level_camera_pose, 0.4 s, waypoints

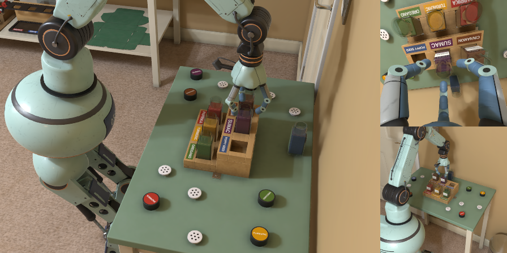R 154 788 959, -1 100 0, 80 1 60, 58, tips 0 -37 146, 32 19 146, -32 19 147. Base. Camera 954, 0 67 74, 100 0 0
R539697490499600500580501560058t500500500i500500500m500500500 B500500500

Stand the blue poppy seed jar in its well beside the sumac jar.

R550688489500600500559500580058t500499500
